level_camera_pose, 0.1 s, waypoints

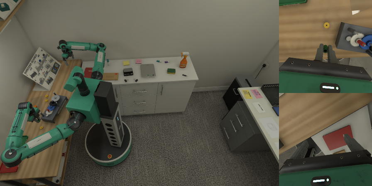R -751 1192 1361, 0 100 0, 28 0 96, 110. L -862 1246 675, -1 100 -1, 19 1 98, 14. Base. Camera 1406, 0 79 61, 100 0 0
R312798590500600500528500596110 L285811419499600499519501598014 B500500500

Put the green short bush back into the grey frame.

R312798590499600500528500596110 L287808442500600500520500598000 B500501500
